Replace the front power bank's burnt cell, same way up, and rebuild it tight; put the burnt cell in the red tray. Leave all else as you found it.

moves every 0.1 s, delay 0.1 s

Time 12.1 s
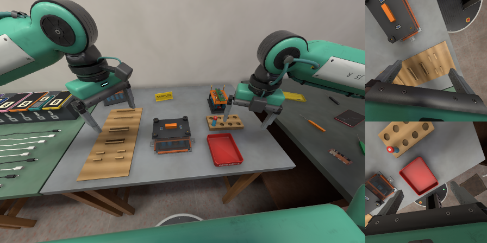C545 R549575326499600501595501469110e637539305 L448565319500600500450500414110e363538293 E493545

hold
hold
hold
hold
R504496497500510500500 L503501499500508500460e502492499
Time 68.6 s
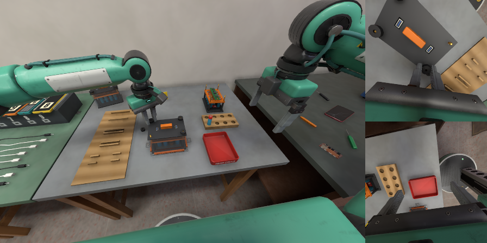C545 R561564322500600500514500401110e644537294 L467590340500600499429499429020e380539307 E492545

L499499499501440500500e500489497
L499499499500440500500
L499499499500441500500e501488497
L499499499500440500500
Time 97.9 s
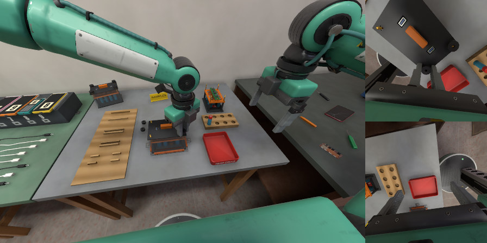C545 R560564322500600500514500401110e644537294 L499590326500600499565500576021e417496302 E492545

L500499498500488500500
hold
hold
hold
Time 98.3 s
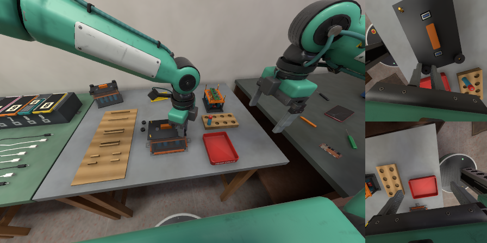C545 R560564322500600500514500401110e644537294 L499590326500600499539501592021e420492299 E492545

hold
L499499498500501500510
L499499498500501500508
L499499499
hold
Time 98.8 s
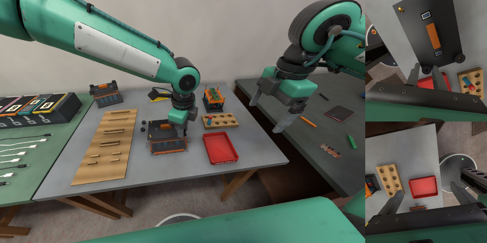C545 R560564322500600500514500401110e644537294 L499590326500600499540501592029e420492299 E492545

L499499499501513500500
L499499499501537500500
L499499499500554500500e486524517
L499500500500559500500
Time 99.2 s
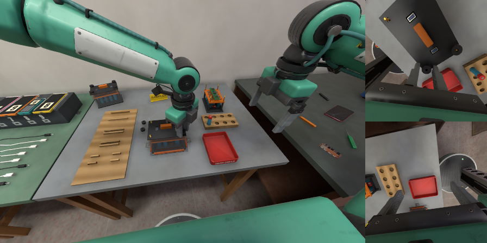C545 R560564322500600500514500401110e644537294 L499590326500600500570500571029e418496302 E492545

L500500499500559500500e488526516
L499499499500559500500
L499499499500559500500e491524513
L499499499501559500500
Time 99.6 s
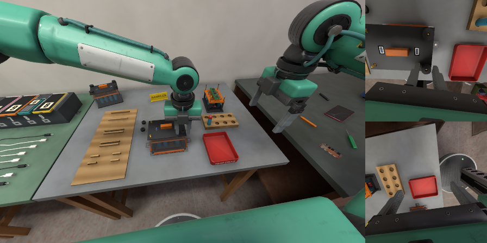C545 R560564322500600500514500401110e644537294 L499590326500600499599500490029e412507308 E492545

L499499499501559500500e494522510
L499500499500560501500
L500499499500560501500e496521510
L500499499500559500500
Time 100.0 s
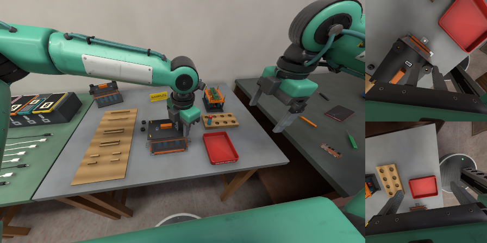C545 R560564322500600500514500401110e644537294 L499590326500600499554500416029e409516313 E492545

L499500499501560500500e496520508
L498500499501559500500
L499499499500559500500e498517506
L499499499500559501500
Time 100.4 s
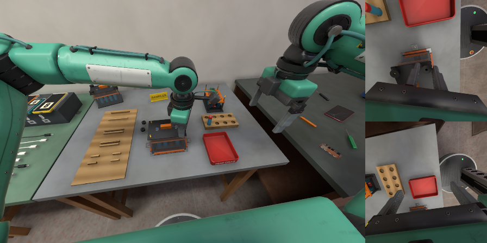C545 R560564322500600500514500401110e644537294 L499590326500600500468500405029e407525316 E492545

L499499498500560501500
L500499498500560500500e499516505
L500500499500559500500
L499500499501559500500e499515504
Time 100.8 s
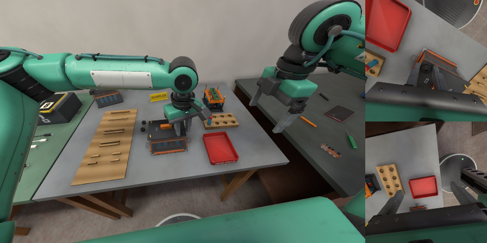C545 R560564322500600500514500401110e644537294 L499590326500600499406500466029e406532318 E492545

L499499499501560500500
L499499499500560500500e499513503
L499499499500559500500
L499500499500560500500
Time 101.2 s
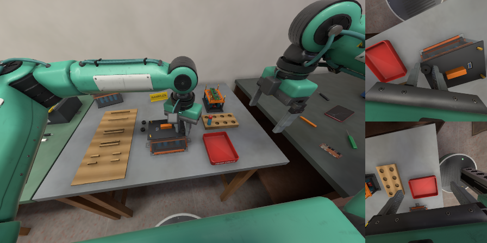C545 R560564322500600500514500401110e644537294 L499590326500600500409500542029e406538320 E492545

L499499499500547500471e500509502
L499499499500522500500
hold
hold
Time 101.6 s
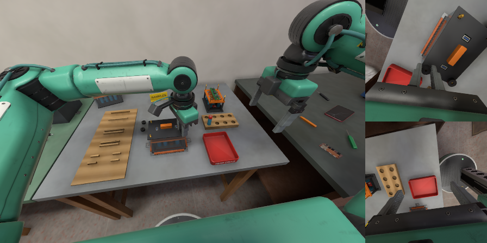C545 R560564322500600500514500401110e644537294 L499590326500600499453501588020e406541321 E492545

L499499499500486500500
L499499499500463500500
L499499500500446500500e500490498
L499499500500440499500
